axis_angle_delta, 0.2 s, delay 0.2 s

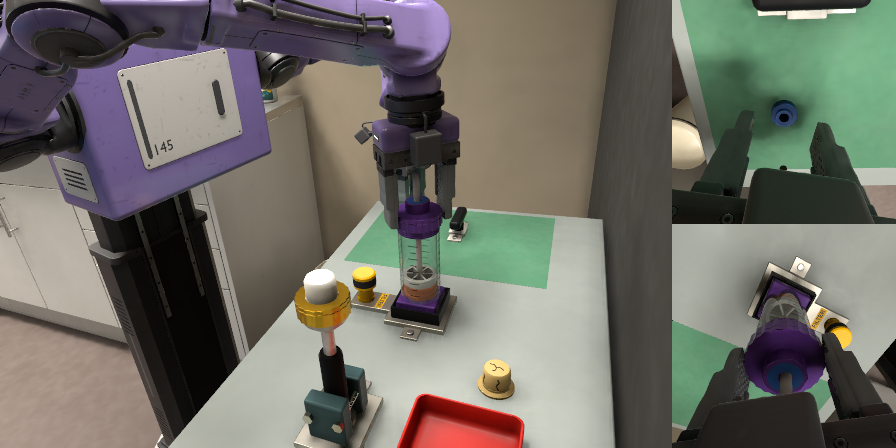R 510 46 161, 0 0 -100, -64 -76 0, 62. L 354 286 45, 1 0 -100, 2 -100 0, 49. Base. Camera 798 -452 436, -59 68 -44, 79 61 -11

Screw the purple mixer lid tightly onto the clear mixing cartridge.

right position: 0.0 0.0 -0.3; rotation: 0.00 0.00 -1.00 56.7; gripper: 5.2
left position: 0.1 0.0 0.0; rotation: 0.14 0.96 -0.22 0.1
base: 0.0 0.0 0.0
